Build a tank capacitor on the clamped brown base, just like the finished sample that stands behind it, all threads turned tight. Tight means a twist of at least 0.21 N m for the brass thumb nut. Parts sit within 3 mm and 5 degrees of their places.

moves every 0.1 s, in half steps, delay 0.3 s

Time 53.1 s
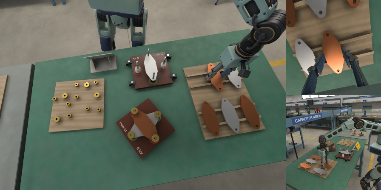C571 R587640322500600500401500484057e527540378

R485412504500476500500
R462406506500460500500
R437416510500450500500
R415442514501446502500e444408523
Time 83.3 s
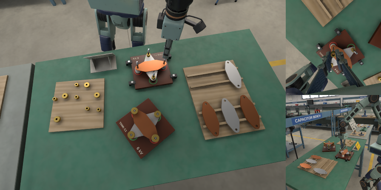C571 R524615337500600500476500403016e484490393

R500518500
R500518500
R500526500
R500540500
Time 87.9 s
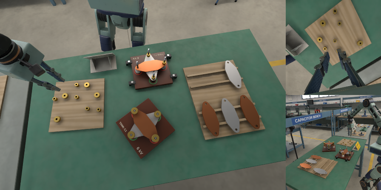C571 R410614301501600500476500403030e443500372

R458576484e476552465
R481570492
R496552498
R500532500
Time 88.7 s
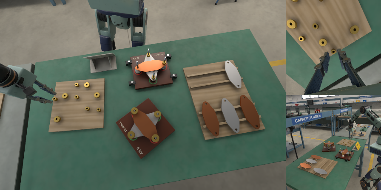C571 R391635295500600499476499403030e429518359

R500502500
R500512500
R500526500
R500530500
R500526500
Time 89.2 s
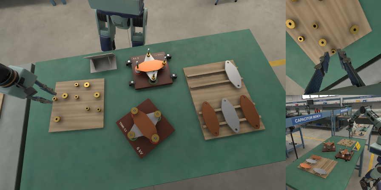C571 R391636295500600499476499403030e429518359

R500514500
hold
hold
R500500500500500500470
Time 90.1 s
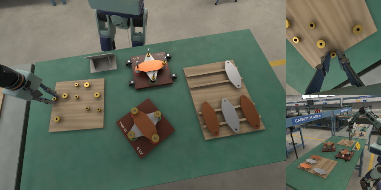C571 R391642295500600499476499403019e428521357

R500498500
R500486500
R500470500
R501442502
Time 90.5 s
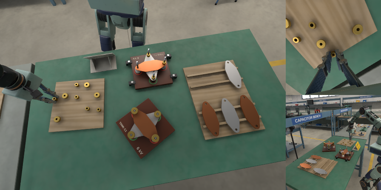C571 R391641295500600499476499403016e428521357

R507418502
R523408507
R542414516
R565432523
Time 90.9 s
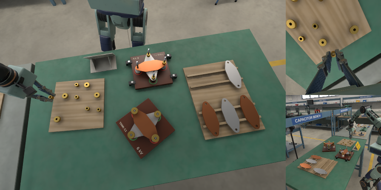C571 R391629295500600499476499403016e430515361

R583454530
R594476534e556454533
R597492534
R600498535
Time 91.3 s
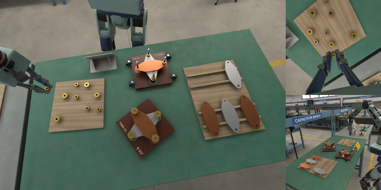C571 R402615299500600498476498403016e436505368

R601500536
R601500536
R597500534
R597500534
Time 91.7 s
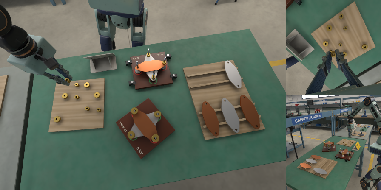C571 R427613308500600499476499403016e450494378

R598500536
R601498536
R600498535
R598500536
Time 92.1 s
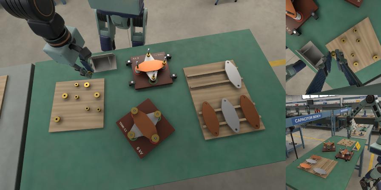C571 R449613316500600499476499403016e458489385

R600500535
R597500534
R594500534
R584502531
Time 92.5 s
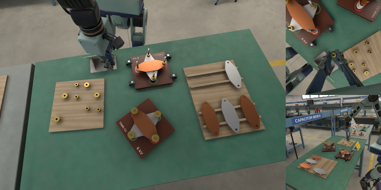C571 R471613324500600499476499403016e464486391

R569504525
R545508516
R524512509
R511508504
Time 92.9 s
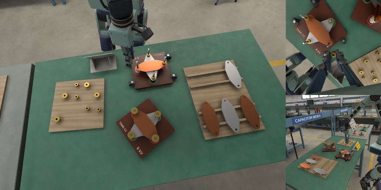C571 R487614330500600499476499403016e469486394

hold
hold
R499500498
hold
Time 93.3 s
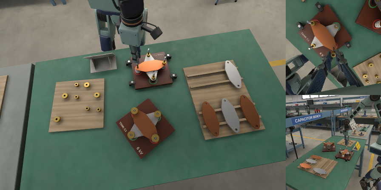C571 R493615332500600499476499403016e471486394

hold
R499508498
R499516498
R499520498
R499518498e513506490
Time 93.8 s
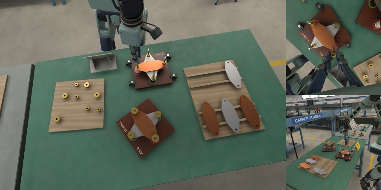C571 R492615332501600499476499403016e471486393

R500528500e515510486
R502538499
R500546500
R500546500
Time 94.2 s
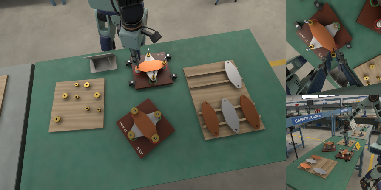C571 R492619332500600500476500403016e472487391

R500534500498500501500
R500518500
R500506500
hold
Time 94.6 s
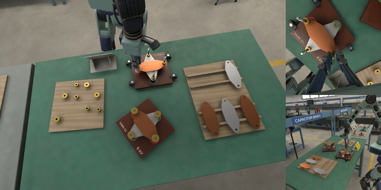C571 R492630332500600500476500403016e476492384

hold
R500502500500500500511
hold
hold
hold
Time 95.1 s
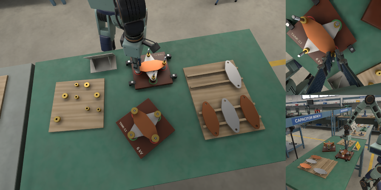C571 R492631332500600499476499403016e476492384

hold
hold
R500490500
R500476500
R500454500
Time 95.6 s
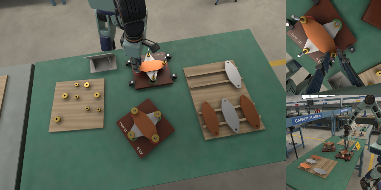C571 R492631332500600499476499403027e476492384

R500440500
R500438500
R500446500
R500460497
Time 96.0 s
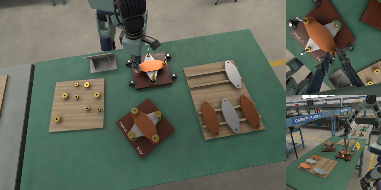C571 R492626332500600499476499403027e474490387

R500476497
R500490500
hold
hold
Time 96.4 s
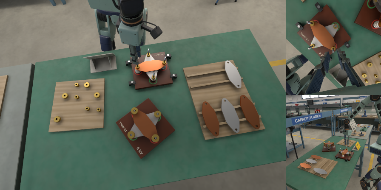C571 R492614332500600499476499403027e471486395

hold
B500501501
B500504503
B500509507
B501513512
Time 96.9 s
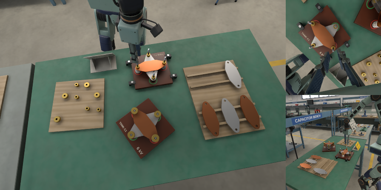C571 R492613332500600499476499403027e471485395

B501517515
B501521518
B501525521
B501529525
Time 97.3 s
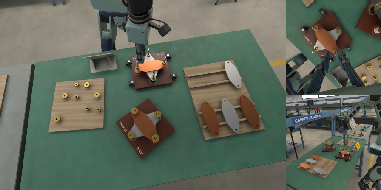C571 R501613331500600499479499402027e477485394

B501531527
B501533528
B501535530
B501537531
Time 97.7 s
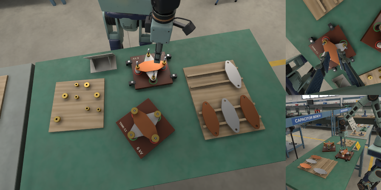C571 R520613332500600499486499401027e492486393

B501537532
B501537532
B501536532
B501535531
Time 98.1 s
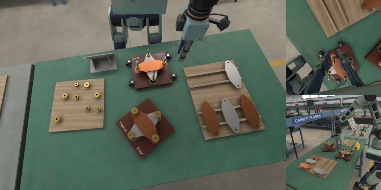C571 R542613334500600499494499400027e507486392

B501534530
B501533527
B501530525
B501527523
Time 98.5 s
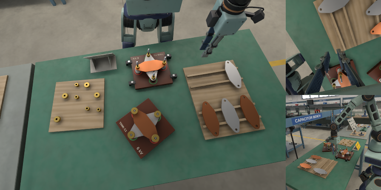C571 R570613339500600499505499400027e531486394

R500500500502500499500 B501523521
B501519517
B501516514
B501511510
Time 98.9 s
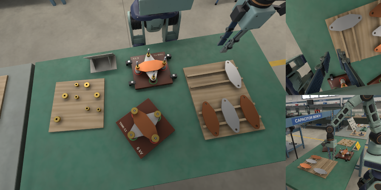C571 R587613344500600499512499401027e542486396

B500507506
hold
hold
hold
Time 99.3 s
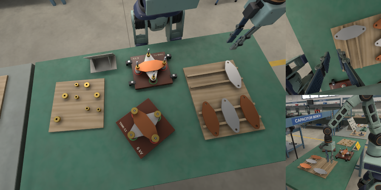C571 R596613347500600500515500401027e551486397

hold
hold
R507500487500520500540
R517502472500544500540
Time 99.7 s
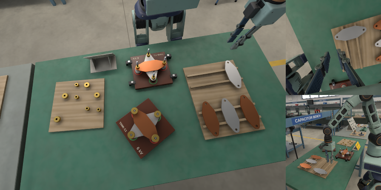C571 R596613347501600500516500401027e552486397

R528508454500568500540
R533512442500588500536
R537522439500598500500
R535532443498598501500
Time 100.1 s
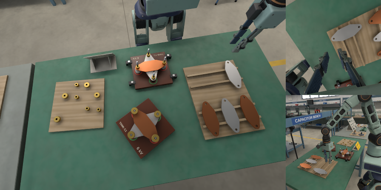C571 R600613341500600500485500401046e556488394

R529546453498598501500
R522556460497596500500
R513564475496586498500e553542487
R507564487497568500500
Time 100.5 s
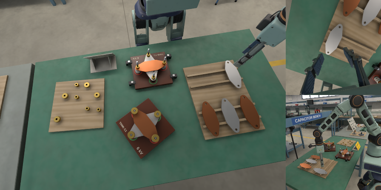C571 R607619330499600500427500431070e566495389

R502550496499538498500
R499532498499512498500
R498516501
hold
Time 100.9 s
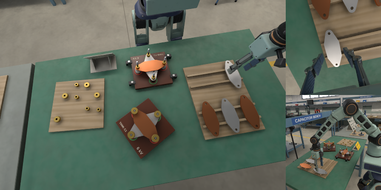C571 R610633325500600500401500484070e578506384

hold
hold
R502510499
R502520499
R502524499500498500500
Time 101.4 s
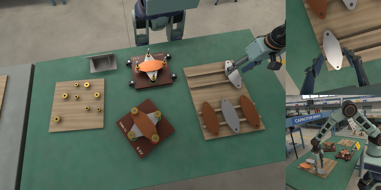C571 R609635326500600500401500485070e579507383

R500520500
R500510500
hold
hold
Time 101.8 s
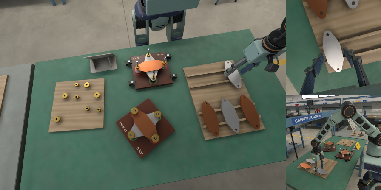C571 R610639325500600500401500484070e580508382

R500500500500500500460
R500500500500500500460
R500500500500500500460
R500500500500500500460
R500500500500500500490
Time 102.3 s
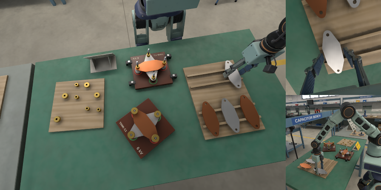C571 R610640325500600500401500484070e580509381

R500500500500500500490
R500498500500500500490
R500486500
R500468500
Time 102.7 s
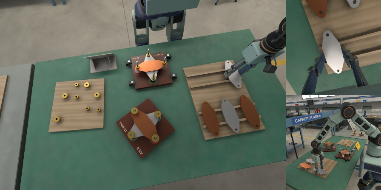C571 R610640325500600500401500484057e580509381

R496438501
R484416502
R462408504
R440420508
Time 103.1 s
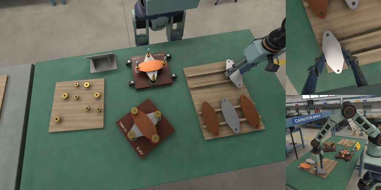C571 R610637325500600499401500484057e579507382

R418442508
R400466508
R393486509
R393496511
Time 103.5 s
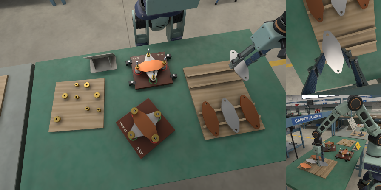C571 R600617326501600499401500484057e566494391

R393500511e457480513
R393498511e459482512
R392498510e457484510
R390500511e459486506
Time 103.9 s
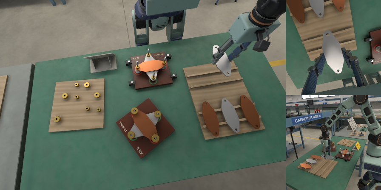C571 R576614328501600499401500484057e554488394

R390500511e461488505
R393500511e462492504
R394500510e466494501
R394500510e469496499
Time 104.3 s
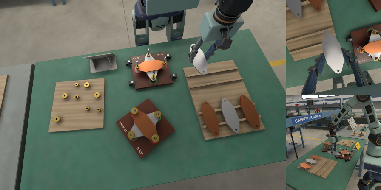C571 R552614330500600499401500484057e544484395

R392500510e469498496
R394500510e474500492
R409506509500500500500
R428516507
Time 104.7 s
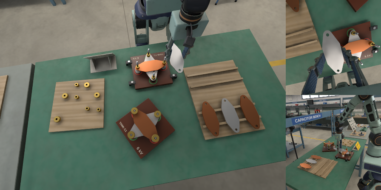C571 R531614332500600499401500484057e538483396

R457522503
R481522502
R496514501
hold
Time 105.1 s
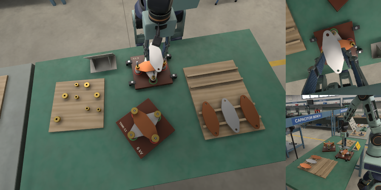C571 R509616334501600499401501484057e533484391

hold
hold
R499506498
R499514498
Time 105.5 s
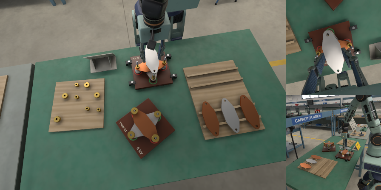C571 R508619335500600499401500484057e533485390

R499518498
R500516500
R500520500
R500526500
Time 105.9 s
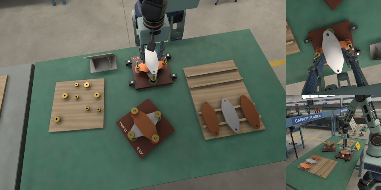C571 R508621334500600499401500484057e533485388

R500532500
R500534500
R500526500
R500516500
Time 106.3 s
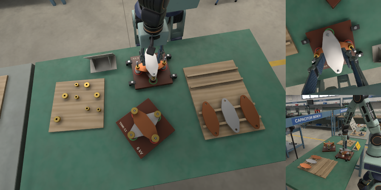C571 R508626334500600499401500484057e533487384

hold
hold
hold
R500500500500500500510
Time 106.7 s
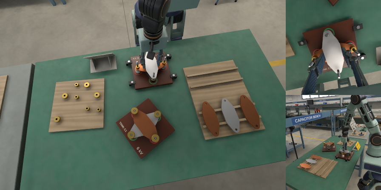C571 R508631334500600499401500484057e533490379

hold
hold
hold
hold
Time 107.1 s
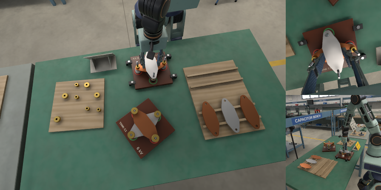C571 R508631334500600499401500484068e533490379

hold
R500486500
R500468500
R502440499
R507422492500500500503
R530436470
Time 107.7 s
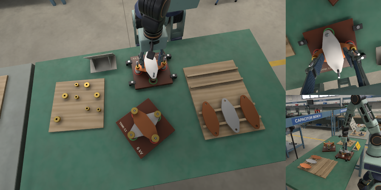C571 R508629334500600499401500484067e533488382

R556460445
R572484430
R577496426
R577500423500500500500e547530456
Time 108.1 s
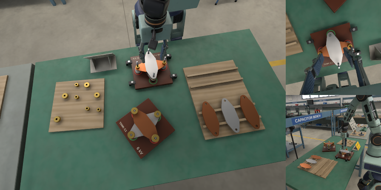C571 R511616331500600498401500484070e533484390

R577500423
R577500423
R576500425
R577502426
